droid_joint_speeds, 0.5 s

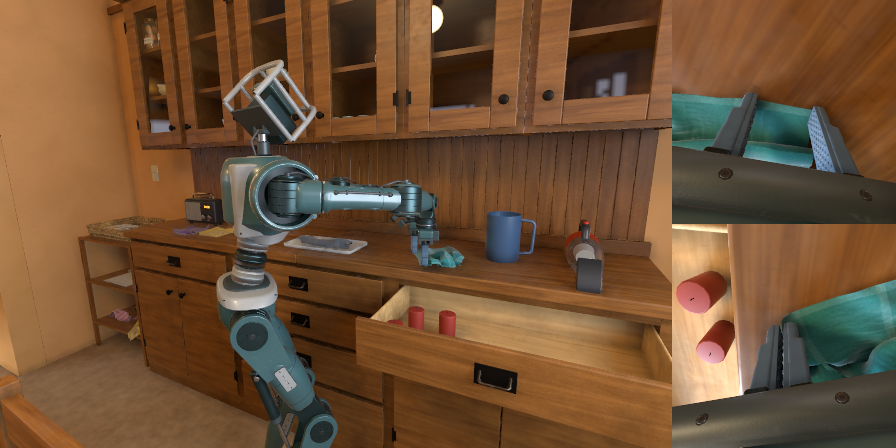R joints 86 12 -97 63 -90 81 -98, 556 -54 209, 0 0 -100, 51 86 0, 2. L joints 81 11 -87 40 83 -84 4, 623 135 199, 0 0 -100, 43 90 0, 48. Torso joints 440. Base. Camera -118 -1133 599, 30 93 -20, 95 -31 -3

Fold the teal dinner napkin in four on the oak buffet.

[0.00, 0.00, 0.00, -0.01, 0.00, 0.00, 0.00, 0.97, -0.02, 0.00, 0.01, 0.01, 0.00, 0.02, 0.01, 0.61, 0.000, 0.000, 0.000, 0.000]
